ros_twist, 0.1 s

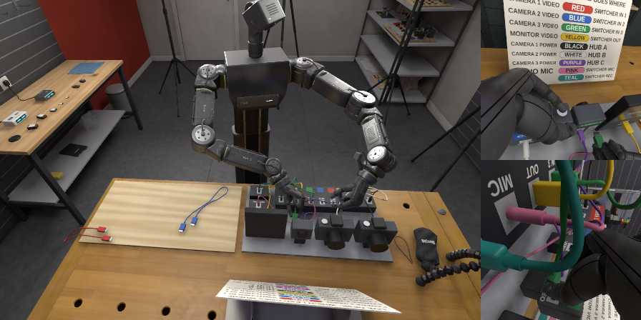R 611 71 77, 75 -15 -65, 23 97 3, 8, tips 15 23 104, 13 50 106, 5 38 52, -8 36 47, -18 35 43. L 664 172 210, -27 -72 -64, -96 16 22, 8, tips 13 -25 105, 13 -54 105, 5 -37 62, -8 -34 55, -18 -33 49. Base. Camera 1188 -180 925, -73 6 -68, 11 99 -4

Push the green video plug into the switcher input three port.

right_twist: {linear: {x: 0.005, y: -0.004, z: -0.001}, angular: {x: -0.36, y: -0.01, z: 0.25}}
right_gripper: {position: 0.000}
right_thumb: {thumb_x: 0.000, thumb_y: 0.000, thumb_z: 0.000}
right_index: {index_x: 0.000, index_y: 0.000, index_z: 0.000}
right_middle: {middle_x: 0.000, middle_y: 0.000, middle_z: 0.000}
right_ring: {ring_x: 0.000, ring_y: 0.000, ring_z: 0.000}
right_little: {little_x: 0.000, little_y: 0.000, little_z: 0.000}
left_twist: {linear: {x: 0.000, y: 0.000, z: 0.000}, angular: {x: 0.00, y: 0.00, z: 0.00}}
left_gripper: {position: 0.008}
left_thumb: {thumb_x: 0.000, thumb_y: 0.000, thumb_z: 0.000}
left_index: {index_x: 0.000, index_y: 0.000, index_z: 0.000}
left_middle: {middle_x: 0.000, middle_y: 0.000, middle_z: 0.000}
left_ring: {ring_x: 0.000, ring_y: 0.000, ring_z: 0.000}
left_little: {little_x: 0.000, little_y: 0.000, little_z: 0.000}
cmd_vel: {linear: {x: 0.000, y: 0.000}, angular: {z: 0.00}}
